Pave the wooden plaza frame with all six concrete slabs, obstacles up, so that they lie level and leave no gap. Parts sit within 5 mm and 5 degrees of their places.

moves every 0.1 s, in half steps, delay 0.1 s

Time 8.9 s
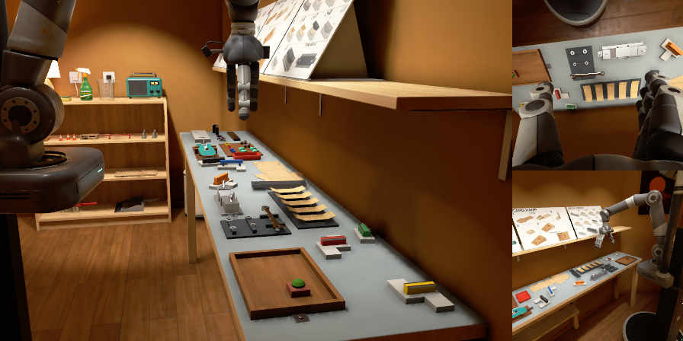C514 R496532545500600500494500600152t500408676i530590678m500590678r470590678e415436495

hold
Ri500503499r500503499
Ri500513494r500513494
Ri500520490r500520490
Ri500527483r500527483
Ri500521485r500521485
Ri500514489r500514489
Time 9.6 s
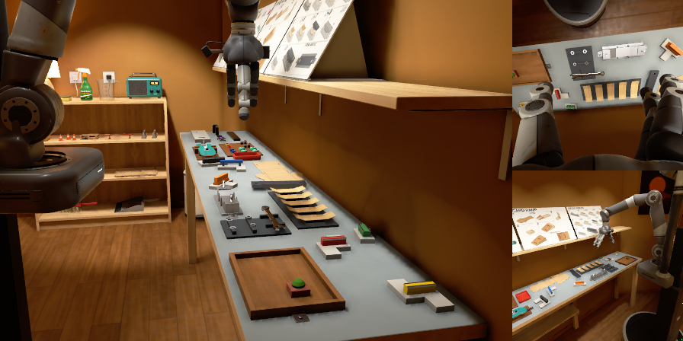C514 R496532545500600500494500600152t500407676i530618663m500590678r470618663e415436495

Ri500507494r500507494
hold
Rt500501500m500499500
R498502501t500509500m500491500
R494504502500502500500t500512500m500488500
R484510509500510500500t500511499m500489499
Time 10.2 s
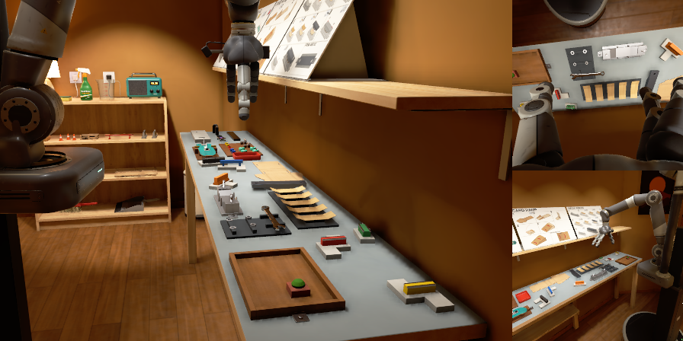C514 R495533545500600500495500600148t500413677i530624657m500584679r470624657e415436495

R471520514500520500500t500509499m500490499
R461532520500530500500t500507500m500489500
R455540522500538500500t500507500m500495500
R457542522500536500500t500507500m500496500
R462540518500530500500t500498501i500499501m500494501r500499501
